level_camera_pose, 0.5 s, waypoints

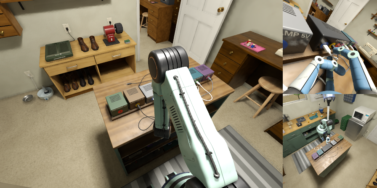R 178 613 520, 30 13 95, 95 -9 -29, 27, tips 0 29 102, 15 8 146, -16 9 146. Base. Camera 1527, 0 75 67, 100 0 0
R545653380530513595595491471027t500500500i500500500m500500500 B500500500

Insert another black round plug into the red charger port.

R542647371530514594595491471026t500500499i499500500m500500499
